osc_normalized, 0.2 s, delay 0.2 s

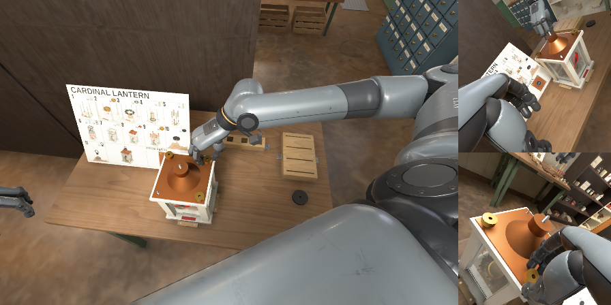R 432 -96 1064, 0 3 -100, 15 99 3, 18, tips 17 30 124, 25 66 125, 6 64 125, -13 40 67. L 385 330 1168, -1 1 -100, -50 87 1, 45, tips 17 -16 123, 26 -77 125, 6 -77 125, -13 -40 66. Base. Head -23 57. Camera 114 -27 1593, 50 -21 -84, -39 -92 0

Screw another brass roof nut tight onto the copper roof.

[0.001, 0.002, -0.003, 0.005, 0.000, -0.202, 1.00, 0.003, 0.027, -0.016, -0.003, -0.016, -0.007, 0.000, -0.016, -0.009, 0.000, 0.000, -0.008, 0.000, 0.000, 0.000, 0.000, 0.000, 0.000, 0.07, 0.000, 0.000, 0.000, 0.000, 0.000, 0.000, 0.000, 0.000, 0.000, 0.000, 0.000, 0.000, 0.000, 0.000, 0.000, 0.000, 0.000]
